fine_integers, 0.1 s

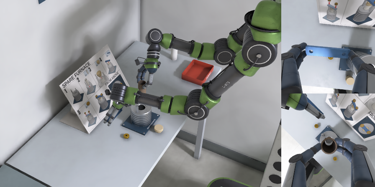R 603 97 256, 25 26 -93, 73 -68 0, 31, tips 0 -23 144, 12 25 146, -12 25 146. L 675 259 152, 32 2 -95, -4 -100 -4, 106, tips 0 61 146, 12 -62 147, -12 -62 147. Base. Camera -64 1462 1484, 34 -68 -65, -89 -45 1
60341,9696,25586,-27098,-11736,-5067,3131,0,-2340,14366,1152,2464,14606,-1152,2537,14594,67494,25881,15193,-30688,662,-5107,10585,0,6073,14564,1151,-6216,14697,-1152,-6227,14727,0,0,0

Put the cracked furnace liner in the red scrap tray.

57402,5350,27462,-28302,-9436,-5137,1619,0,61,13467,1152,211,13807,-1151,383,13886,67483,25879,15228,-30682,662,-5115,9094,0,3374,14665,1151,-3864,14898,-1151,-3984,14926,-10,20,3
